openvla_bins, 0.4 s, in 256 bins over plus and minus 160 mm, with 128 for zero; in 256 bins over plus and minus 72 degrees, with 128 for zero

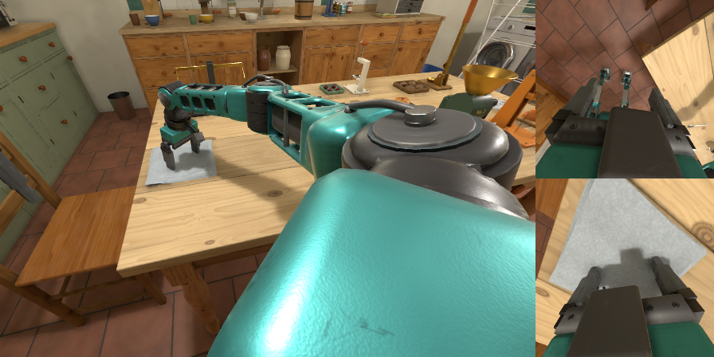R -268 -68 721, -16 67 72, 51 -57 64, 94. L -335 47 254, 0 75 67, 50 -58 65, 94. Camera 446, 0 -75 -67

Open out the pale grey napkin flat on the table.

117 123 97 124 146 140 155 128 128 128 128 128 128 255
